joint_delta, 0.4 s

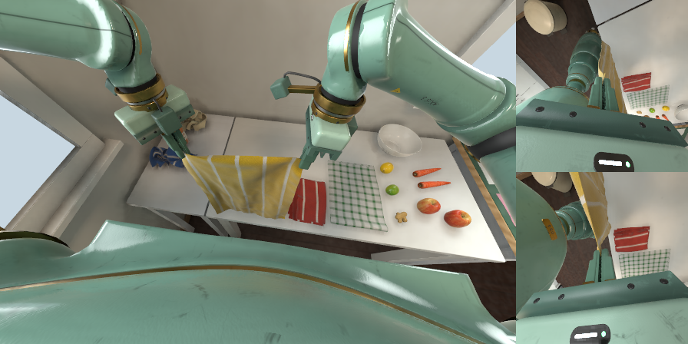R joints 78 25 -66 123 145 -133 56, 304 -60 446, -12 10 -99, 99 0 -12, 2. L joints 128 56 -123 134 136 -85 148, 300 210 438, -10 -11 -99, 82 -57 -2, 3. Torso joints 480. Base. Head 8 60. Camera 93 10 746, 50 7 -87, 14 -99 0

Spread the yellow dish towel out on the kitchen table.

R475503485537535546515498 L499512481556531499527497 B500500500
